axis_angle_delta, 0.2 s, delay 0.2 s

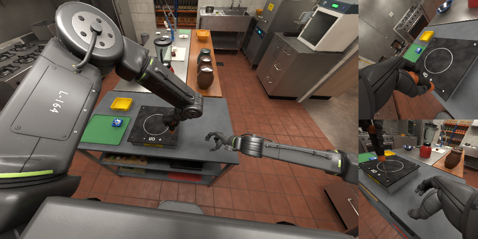R 419 -117 173, -13 51 -85, 97 25 1, 44, tips 12 11 104, 20 67 105, 5 68 105, -8 34 55, -18 33 50. L 465 76 256, 0 0 -100, -31 -95 0, 24, tips 14 -20 104, 20 -55 105, 5 -58 105, -9 -36 47, -18 -35 43. Base. Head 6 52. Camera 130 6 721, 62 6 -78, 10 -99 0

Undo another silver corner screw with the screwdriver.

right position: -0.1 0.0 0.0; gripper: 4.4; thumb: 0.0 0.0 0.0; index: 0.0 0.0 0.0; middle: 0.0 0.0 0.0; ring: 0.0 0.0 0.0; little: 0.0 0.0 0.0
left position: -0.3 0.1 0.3; rotation: 0.00 0.01 -1.00 45.2; gripper: 0.9; thumb: 0.1 -2.0 -0.5; index: -0.1 0.7 -0.2; middle: -0.1 1.2 -0.5; ring: 0.0 0.1 0.0; little: 0.0 0.0 0.0
